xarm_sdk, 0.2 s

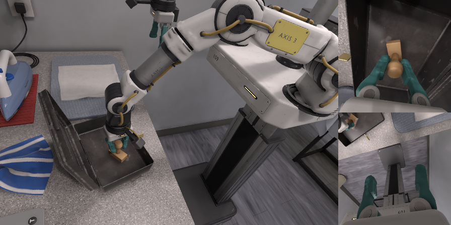R 376 -142 326, 0 0 -100, 0 -100 0, 72. L 526 28 58, 0 0 -100, 98 22 0, 18. Camera 604 410 584, -38 -63 -67, -92 36 18
right.set_servo_cartesian([376.2, -141.9, 325.6, -180.0, 0.1, 0.0])
right.set_gripper_position(850)
left.set_servo_cartesian([525.7, 28.1, 57.9, -179.9, -0.3, 102.6])
left.set_gripper_position(212)

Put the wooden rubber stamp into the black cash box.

right.set_servo_cartesian([376.4, -142.0, 325.6, -180.0, 0.1, 0.0])
left.set_servo_cartesian([525.4, 28.2, 56.8, -179.9, -0.3, 102.6])
left.set_gripper_position(543)
